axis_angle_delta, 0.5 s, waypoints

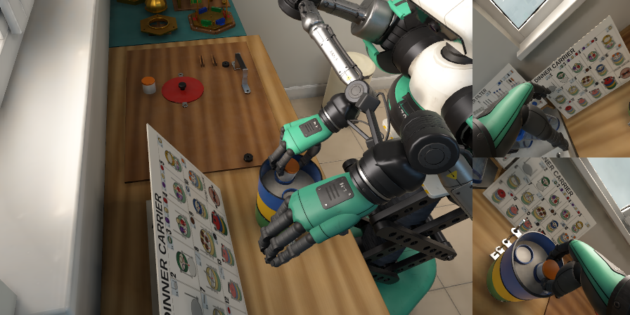R 431 68 150, 16 -11 -98, 97 18 14, 35, tips 16 21 125, 24 71 125, 6 71 125, -10 42 56, -22 42 51. L 505 334 315, 0 0 -100, -100 0 0, 96, tips 15 12 123, 21 -106 124, 4 -106 125, -13 -107 122, -28 -104 102. Base. Camera 669 597 802, -14 -66 -74, -98 18 2

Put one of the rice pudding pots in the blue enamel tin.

right position: 0.2 -0.1 -0.4; rotation: 0.58 0.81 0.00 8.1; gripper: 2.0; thumb: 0.1 1.0 -0.2; index: -0.1 -0.5 -0.1; middle: 0.0 -0.5 -0.2; ring: 0.0 0.0 0.0; little: 0.1 0.0 0.0
left position: 0.0 0.0 0.0
